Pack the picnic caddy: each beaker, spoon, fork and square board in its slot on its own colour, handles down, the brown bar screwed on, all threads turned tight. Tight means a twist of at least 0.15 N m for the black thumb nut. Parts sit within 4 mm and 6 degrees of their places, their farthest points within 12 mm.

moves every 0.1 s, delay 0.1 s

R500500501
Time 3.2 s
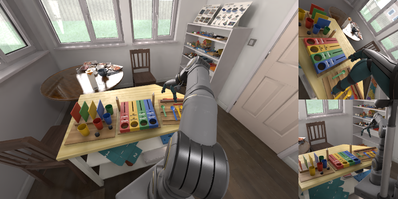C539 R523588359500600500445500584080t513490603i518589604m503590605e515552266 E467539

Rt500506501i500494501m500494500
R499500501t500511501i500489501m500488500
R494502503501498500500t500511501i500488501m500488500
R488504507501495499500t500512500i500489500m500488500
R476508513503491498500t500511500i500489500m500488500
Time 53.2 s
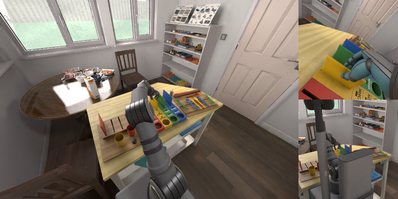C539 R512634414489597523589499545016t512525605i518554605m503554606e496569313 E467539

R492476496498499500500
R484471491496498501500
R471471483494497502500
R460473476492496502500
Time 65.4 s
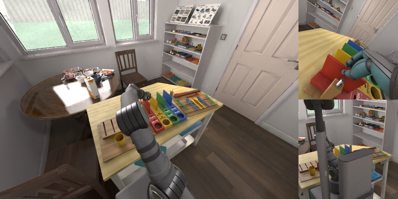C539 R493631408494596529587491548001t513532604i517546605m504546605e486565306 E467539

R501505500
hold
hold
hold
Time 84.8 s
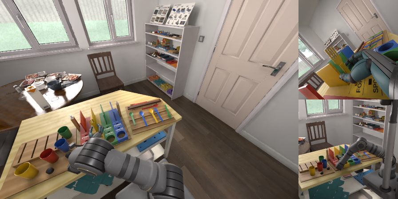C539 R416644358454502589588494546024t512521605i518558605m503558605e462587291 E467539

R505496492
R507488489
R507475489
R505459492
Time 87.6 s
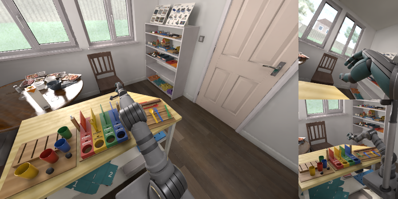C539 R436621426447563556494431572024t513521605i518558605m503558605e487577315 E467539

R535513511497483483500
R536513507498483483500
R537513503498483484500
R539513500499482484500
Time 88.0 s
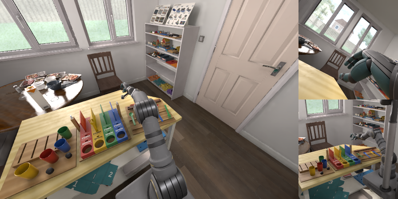C539 R446625429450573546470436570024t513521605i518558605m503558605e496578320 E467539

R541513497498482484500
R542514494498481484500
R543513491498481484500
R545513488499481484500
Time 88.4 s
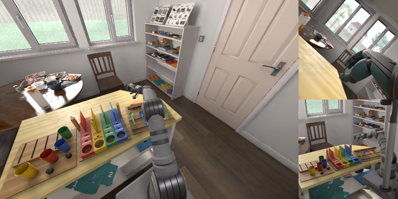C539 R462630427457584534442446561024t513521605i518558605m503558605e505580324 E467539

R548513487499482485500
R550513485500482485500
R551512484500481485500
R553511482500481486500
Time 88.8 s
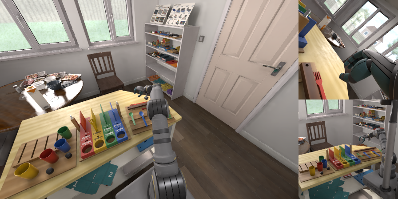C539 R479635422466591525422458547024t513521605i518558605m503558605e510581326 E467539

R555512481500481486500
R557512480500481486500
R558511479501480486500
R559512478501480486500
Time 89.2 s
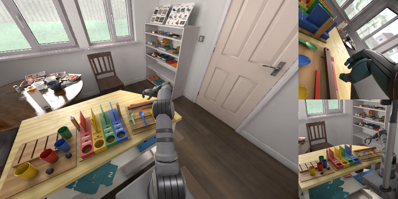C539 R500639424476595519408472526024t513521605i518558605m503558605e519585337 E467539

R561511477502480486500
R562512476502481486500
R562511476502481487500
R562511477502482487500
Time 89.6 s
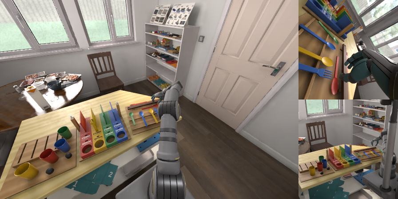C539 R521643416487598518401487504024t513521605i518558605m503558605e526588338 E467539

R556510479502483488500
R546508483502486490500
R531506488501490493500
R518503493
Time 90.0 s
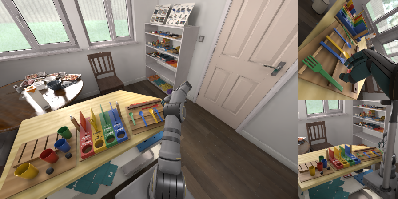C539 R537646411495598519401498488024t513521605i518558605m503558605e530590339 E467539

hold
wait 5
R499500500
R498500499
hold
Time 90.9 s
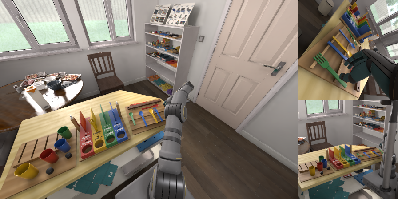C539 R540647410497598519401500485024t513521605i518558605m503558605e532591339 E467539

hold
hold
R500505500
R500512500500499500500
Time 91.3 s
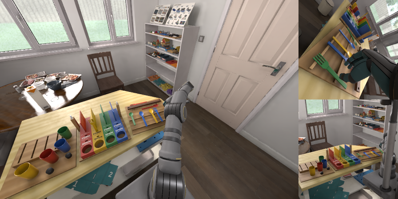C539 R540647409497598519401500485024t513521605i518558605m503558605e531590339 E467539

R499523500
R499531500
R499532500501499500500
R500528500
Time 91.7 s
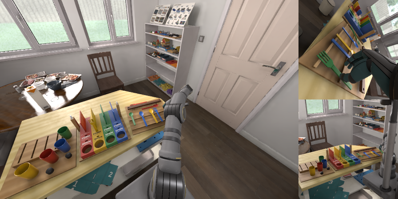C539 R539656409497598519401500484024t513521605i518558605m503558605e531593340 E467539

R500519500
R499512500
R499506500
hold
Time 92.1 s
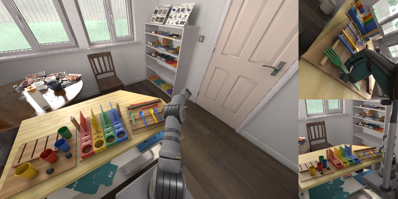C539 R539662409497598519401500483024t513521605i518558605m503558605e531595341 E467539

hold
hold
Rt501507500i500497500m500496501
Rt500506500
Rt500506500i500497500
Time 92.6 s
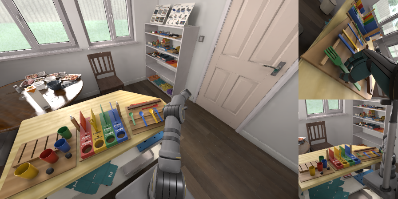C539 R539662409497598519401500483018t513525605i518556605m503556606e531595341 E467539

Rt500505500i500497500m500495500
Ri500497500m500495499
Ri500497500
Ri500497500m500497499
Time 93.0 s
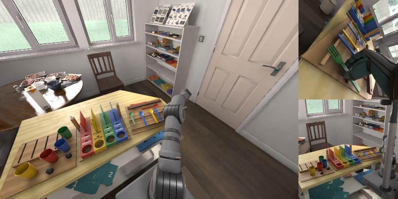C539 R539662409497598519401500483011t513528605i518553605m503551606e531595341 E467539

Rt500503499i500497500m501496499
Rt500505499i500497500m501495499
Ri500497500m501495498
Rt500507498i500497500
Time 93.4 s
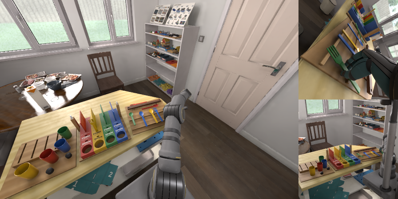C539 R539662409497598519401500483010t513528605i518552606m504550606e531595341 E467539

Ri499496499
hold
hold
hold
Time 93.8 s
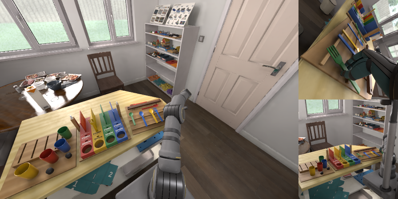C539 R539662409497598519401500483009t513528605i517551606m504550605e531595341 E467539

R500498500
R500495500
R499490500
R495483501499501501500
R488478501499503503500
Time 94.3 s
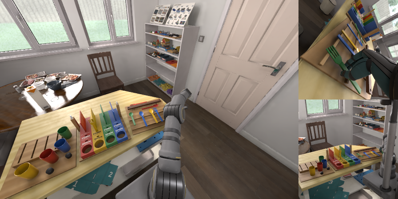C539 R539661409497598519401500483009t513528605i517551606m504549605e531595341 E467539

R475476502497507507500
R462476502496511511500
R452478502495514514500
R446478501495516516500
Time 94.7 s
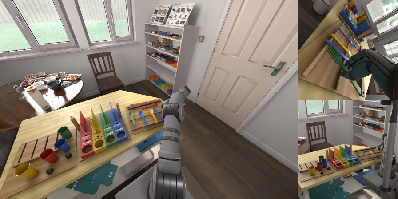C539 R530652410490598517401491492009t513528605i517551606m504549605e527589339 E467539

R445479501495517517500
R445479500494517517500
R446479500494517517500
R448479499494517516500
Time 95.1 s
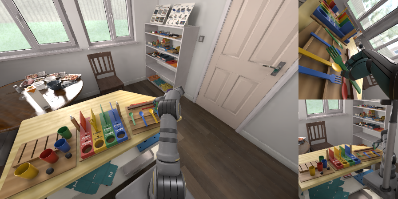C539 R514646410476596514404475510009t513528605i517551606m504549605e523582335 E467539

R449479498495517516500
R451480497495517516500
R452480497495517517500
R454480496494517517500
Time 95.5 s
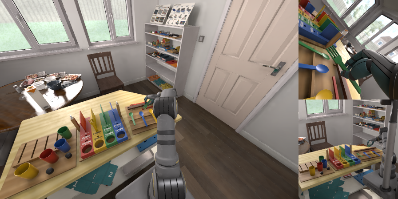C539 R494638409460590515416457533009t513528605i517551606m504549605e516573328 E467539

R455480496494517517500
R456480495494517516500
R457480494495516516500
R459480493495517516500
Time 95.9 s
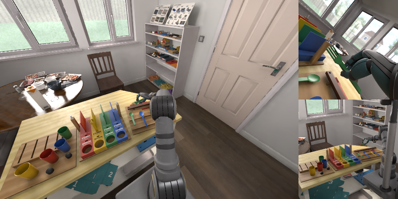C539 R478631408446582518434445552009t513528605i517551606m504549605e513567321 E467539

R461480492495517516500
R463480491495517516500
R465481490495517517500
R467481489495517517500
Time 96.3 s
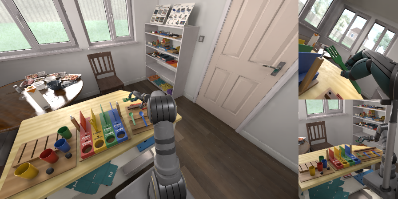C539 R465624405436572525457438566009t513528605i517551606m504549605e511562314 E467539

R468481488494517517500
R470480487494516516500
R471480486494517516500
R473480486495517516500
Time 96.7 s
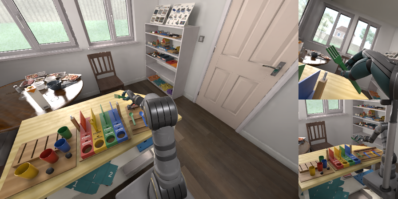C539 R454617402429561534483437576009t513528605i517551606m504549605e509558307 E467539

R474481485495517516500
R477481484495517516500
R478481483494517517500
R480481482494517517500
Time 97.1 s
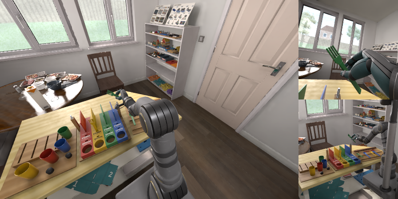C539 R446611397426551544506440580009t513528605i517551606m504549605e508557301 E467539

R481483481494517517500
R483488480494518516500
R485494479494518516500
R486499479494518516500
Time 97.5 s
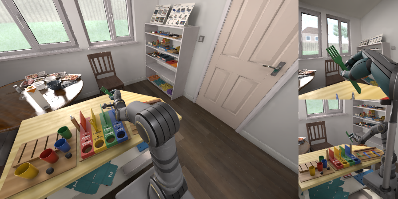C539 R438604390427539557536451580009t513528605i517551606m504549605e506555296 E467539

R487503478494517517500
R488505477494517517500
R489505476495517517500
R490505475495518516500
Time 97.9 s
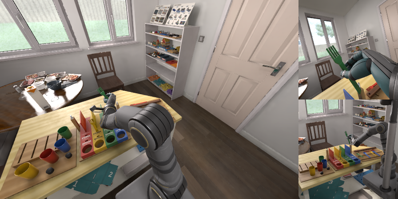C539 R434605384432531567557464574009t513528605i517551606m504549605e503556295 E467539

R492506474494518516500
R493506473494517516500
R493505472494517516500
R494505473495516515500
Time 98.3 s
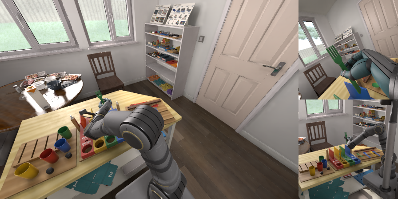C539 R431607374443523579578483561009t513528605i517551606m504549605e496558295 E467539

R495504478496514513500
R497503483497510510500
R498501490498506506500
hold
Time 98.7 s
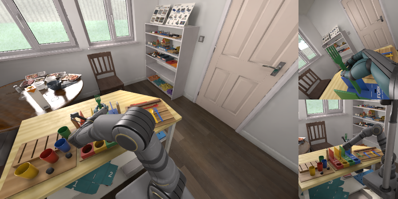C539 R430608367453519586588498548009t513528605i517551606m504549605e492560296 E467539

R500500499499501501500
hold
hold
hold
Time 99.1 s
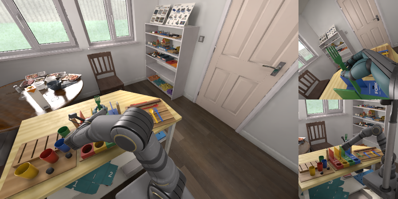C539 R430608366454519587588500547009t513528605i517551606m504549605e492560296 E467539

hold
hold
R502499501
R502499502
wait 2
R501500501
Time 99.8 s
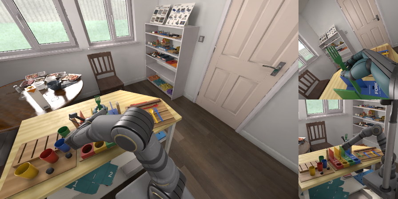C539 R430608366454519587588500547009t513528605i517551606m504549605e492560296 E467539

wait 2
R501506500501500499500
R500515500502500498500
R500530500505499496500
R500543501506498495500
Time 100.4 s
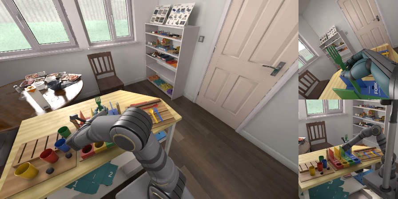C539 R430611366454519587588498547009t513528605i517551606m504549605e491560296 E467539

R500552501507497495500
R500554501505498496500
R501547500503499497500
R501537500
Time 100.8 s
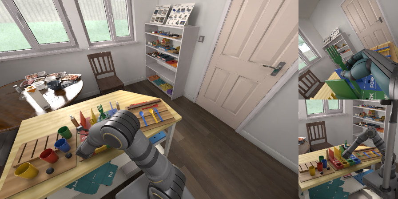C539 R430629366453515587587489549009t513528605i517551606m504549605e480569302 E467539

R501524501
R501515501500500500500
R501508501
hold
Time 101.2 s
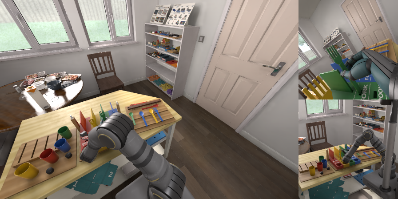C539 R430636366453514587587488549009t513528605i517551606m504549605e477573303 E467539

hold
R500500501
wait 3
R501502500
R501504500
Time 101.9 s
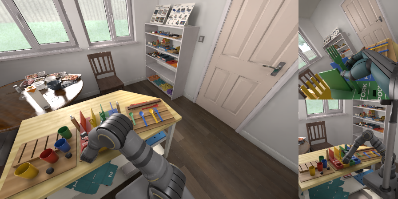C539 R430636366453515587587489549009t513528605i517551606m504549605e476573304 E467539

R501509500
R500512501
R500515501
R500515501
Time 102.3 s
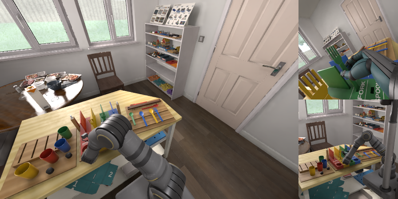C539 R430640366453514587587488549009t513528605i517551606m504549605e475575304 E467539

R501513500
R501509500
R501505500
hold
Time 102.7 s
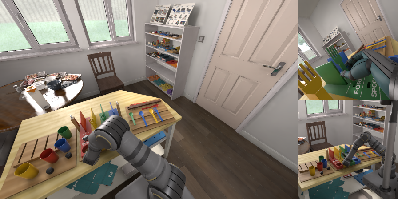C539 R430644366453514587587488549009t513528605i517551606m504549605e473578305 E467539

hold
hold
Rt499494500i500503500m500504500
Rt499495500
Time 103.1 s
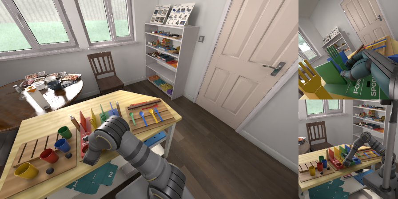C539 R430644366453515587587488549010t513527605i517551606m504550605e473578305 E467539

Rt500495500i499503500m501504500
Rt499494500i500503500m500504500
Ri500503500m500504500
Rt499498500i501503500m499504500
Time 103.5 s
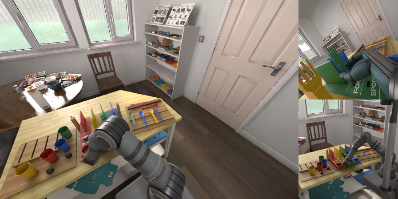C539 R430644366453515587587488549022t512521605i517555606m504555605e473578305 E467539

hold
hold
hold
Rt501502499i500499499m500499500
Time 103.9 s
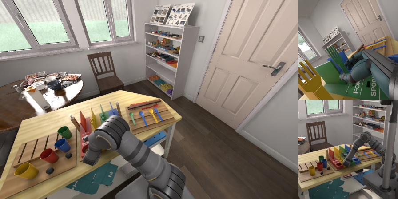C539 R430644366453515587587488549024t512520605i518557606m504558605e473578305 E467539

Rt501500499i500501499m500501500
R501500500
R503500496t500499500i500502500e502499502
R505498493
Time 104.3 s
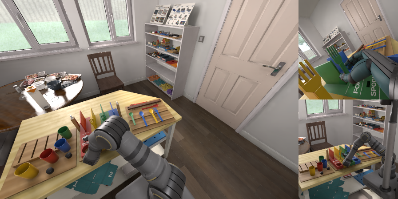C539 R430644366453515587587489549025t512521604i518558605m504558605e473578305 E467539

R507490489
R508480488
R506463491
R503450496500499500500
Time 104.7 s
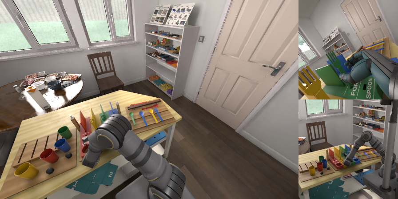C539 R432640362453515587586489549025t512520604i518558605m504559605e475575304 E467539

R499445504501497498500
R496448511502494495500
R491460519504490491500
R488471526505487488500
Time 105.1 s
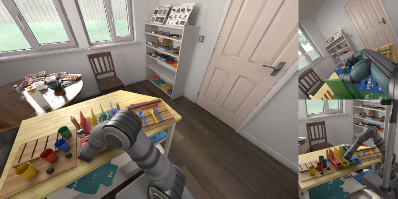C539 R431623363450515585584485552025t512520604i518558605m504559605e484566300 E467539

R486483529506485486500
R486489530506484485500
R486494528506483485500
R487496526506482485500
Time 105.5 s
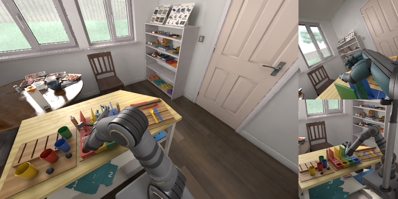C539 R426617372439519577570469564025t512521604i518558605m504559605e488563300 E467539

R488498523506482485500
R490500521506482485500
R491501519506483485500
R493502518506483484500
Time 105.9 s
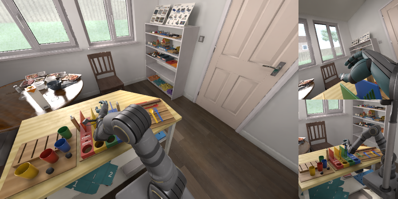C539 R421616380427527563546452574025t512521604i518558605m504559605e491563303 E467539

R494502517506483484500
R496502515506483485500
R497501513506483485500
R499502512506482485500
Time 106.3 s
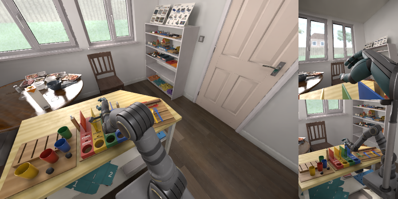C539 R419617385422536550521440577025t512521604i518558605m504559605e493563305 E467539

R501501511506482485500
R503502510506482485500
R505502509506483485500
R507502508506483484500
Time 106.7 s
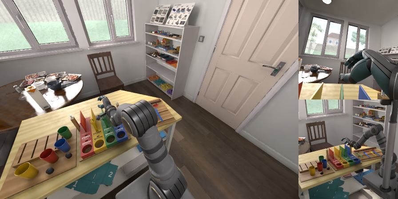C539 R419618388420546538498433575025t512521604i518558605m504559605e495563307 E467539

R511502508506483484500
R513501507506483484500
R516502506506483485500
R518502506506483485500
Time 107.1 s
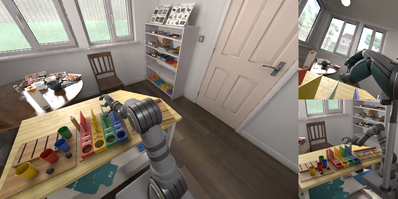C539 R422619390423558527471431566025t512521604i518558605m504559605e498563309 E467539

R521502506506483485500
R524502506506482484500
R528503506506482484500
R531503506505483484500
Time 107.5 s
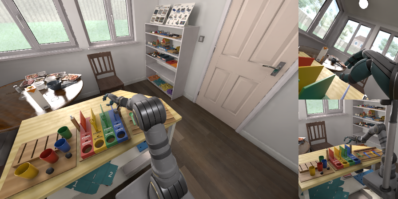C539 R430620391430569517447434553025t512521604i518558605m504559605e502563312 E467539

R535503506505483484500
R538503506506483484500
R542505507506482484500
R545508507506483484500
